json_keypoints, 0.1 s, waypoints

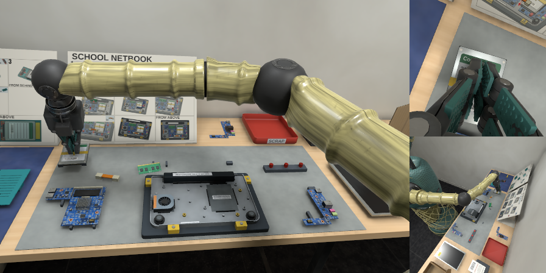R 868 257 83, 35 -3 -94, -12 -99 -2, 3. Camera 135 186 540, 78 -35 -52, -36 -93 8
{"arm": {"points": [826.3, 260.5, 195.9, 869.4, 268.9, 83.6, 866.4, 245.7, 83.2]}}

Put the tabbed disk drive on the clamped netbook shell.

{"arm": {"points": [810.3, 227.2, 216.8, 853.5, 242.9, 105.5, 851.2, 223.2, 103.6]}}
